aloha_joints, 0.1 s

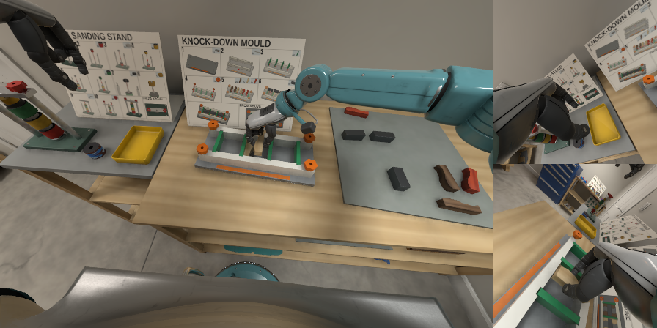R joints 103 26 -102 91 109 -45 -28, 508 -8 907, 0 0 -100, 11 99 0, 11, tips 15 27 124, 15 62 125, 6 45 62. L joints 120 75 -76 119 79 -96 55, 466 363 1125, 1 0 -100, -97 -25 -1, 26, tips 15 -18 124, 15 -76 125, 6 -43 74. Torso joints 247. Base. Camera 164 5 1290, 57 4 -82, 7 -100 0
[2.092, 1.301, -1.319, 2.078, 1.378, -1.683, 0.959, 0.27, 0.015, -0.018, 0.124, 0.015, -0.076, 0.125, 0.006, -0.043, 0.074, 1.796, 0.455, -1.778, 1.584, 1.902, -0.783, -0.482, 0.12, 0.015, 0.027, 0.124, 0.015, 0.062, 0.125, 0.006, 0.045, 0.062, 0.247, 0.000, 0.000, 0.000]

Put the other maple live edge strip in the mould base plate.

[2.092, 1.301, -1.319, 2.077, 1.377, -1.682, 0.958, 0.27, 0.015, -0.018, 0.124, 0.015, -0.076, 0.125, 0.006, -0.043, 0.073, 1.778, 0.427, -1.754, 1.510, 1.965, -0.848, -0.508, 0.00, 0.016, 0.043, 0.120, 0.018, 0.048, 0.120, 0.006, 0.045, 0.062, 0.248, 0.000, 0.000, 0.000]
